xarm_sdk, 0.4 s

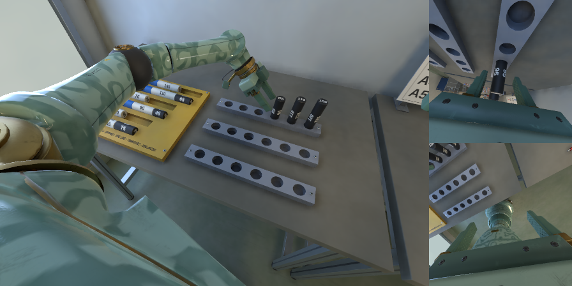R 399 -100 354, 0 0 -100, 0 -100 0, 110. L 640 198 76, 18 -68 -71, 97 26 0, 56. Base. Head 38 52. Camera 144 46 470, 49 38 -79, 61 -79 0
right.set_servo_cartesian([399.3, -100.1, 354.3, 180.0, 0.1, 0.0])
right.set_gripper_position(850)
left.set_servo_cartesian([639.7, 198.2, 76.4, 179.7, 44.4, 104.7])
left.set_gripper_position(432)
base.move(0.0, 0.0, 0.0)
head.move(37.9, 51.9)

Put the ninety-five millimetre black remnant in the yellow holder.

right.set_servo_cartesian([399.0, -100.0, 354.4, 180.0, 0.0, 0.0])
left.set_servo_cartesian([641.8, 189.8, 64.4, 179.8, 44.4, 104.3])
base.move(-0.1, 0.0, 0.0)
head.move(37.8, 51.9)
